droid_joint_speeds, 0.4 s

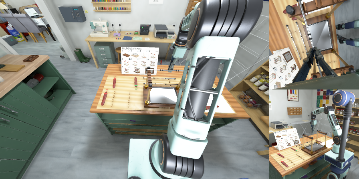R joints 7 29 -8 80 5 71 74, 562 -114 297, 0 2 -100, -100 0 0, 6. Torso joints 446. Base. Camera -3 138 719, 65 2 -76, 3 -100 0

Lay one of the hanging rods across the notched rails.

[0.00, 0.02, 0.00, 0.05, 0.00, -0.06, 0.00, 1.00, 0.000, 0.000, 0.000, 0.000]
